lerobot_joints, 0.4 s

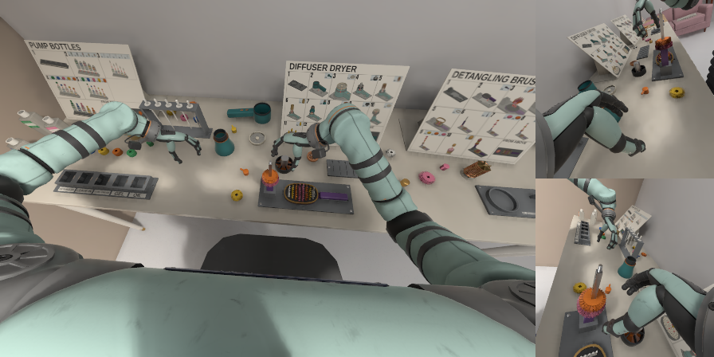R joints 32 22 -25 113 88 -101 43, 394 -20 178, -30 26 -92, 66 75 0, 61, tips 13 3 105, 18 76 105, 3 76 105. L joints 35 69 -45 85 138 -70 -25, 432 308 112, -31 -23 -92, -59 81 0, 55, tips 13 -7 105, 18 -74 106, 4 -75 105. Torso joints 300. Base. Camera 96 7 629, 46 3 -89, 7 -100 0
{"right_j1.pos": 31.7, "right_j2.pos": 21.8, "right_j3.pos": -25.1, "right_j4.pos": 112.6, "right_j5.pos": 88.5, "right_j6.pos": -101.2, "right_j7.pos": 43.1, "right_grip.pos": 75, "right_thumb_x.pos": 12.6, "right_thumb_y.pos": 2.6, "right_thumb_z.pos": 104.7, "right_index_x.pos": 18.0, "right_index_y.pos": 75.6, "right_index_z.pos": 105.4, "right_middle_x.pos": 3.1, "right_middle_y.pos": 75.8, "right_middle_z.pos": 105.3, "left_j1.pos": 35.2, "left_j2.pos": 69.1, "left_j3.pos": -44.9, "left_j4.pos": 85.5, "left_j5.pos": 137.5, "left_j6.pos": -70.3, "left_j7.pos": -24.6, "left_grip.pos": 68, "left_thumb_x.pos": 12.7, "left_thumb_y.pos": -6.9, "left_thumb_z.pos": 104.8, "left_index_x.pos": 17.8, "left_index_y.pos": -73.5, "left_index_z.pos": 105.6, "left_middle_x.pos": 3.6, "left_middle_y.pos": -75.2, "left_middle_z.pos": 105.3, "t1.pos": 299.8, "forward.pos": 0.0, "left.pos": 0.0, "turn_left.pos": 0.0}

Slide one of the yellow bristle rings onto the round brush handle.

{"right_j1.pos": 29.0, "right_j2.pos": 28.9, "right_j3.pos": -15.2, "right_j4.pos": 105.6, "right_j5.pos": 98.9, "right_j6.pos": -102.2, "right_j7.pos": 29.8, "right_grip.pos": 75, "right_thumb_x.pos": 12.7, "right_thumb_y.pos": 2.7, "right_thumb_z.pos": 104.8, "right_index_x.pos": 17.9, "right_index_y.pos": 75.8, "right_index_z.pos": 105.4, "right_middle_x.pos": 3.1, "right_middle_y.pos": 75.9, "right_middle_z.pos": 105.3, "left_j1.pos": 30.8, "left_j2.pos": 68.2, "left_j3.pos": -50.5, "left_j4.pos": 103.4, "left_j5.pos": 115.5, "left_j6.pos": -49.2, "left_j7.pos": -10.7, "left_grip.pos": 74, "left_thumb_x.pos": 12.8, "left_thumb_y.pos": -3.2, "left_thumb_z.pos": 104.7, "left_index_x.pos": 17.7, "left_index_y.pos": -75.7, "left_index_z.pos": 105.7, "left_middle_x.pos": 3.6, "left_middle_y.pos": -75.5, "left_middle_z.pos": 105.3, "t1.pos": 299.7, "forward.pos": 0.1, "left.pos": 0.2, "turn_left.pos": 0.0}
